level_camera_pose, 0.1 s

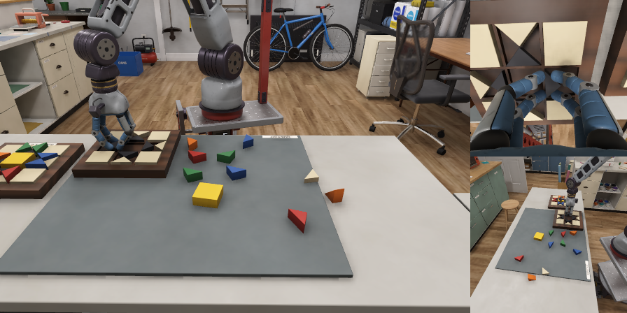R -325 394 753, -1 100 0, -100 -1 1, 8, tips 18 -12 146, 18 12 146, -18 11 146, -18 -12 146. Camera 443, 0 50 86, 100 0 0
R419598438499600500400499501008t500500500i500500500m500500500r500500500

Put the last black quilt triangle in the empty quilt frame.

R419598438500600500400500501009t500499500i500501500r500499500
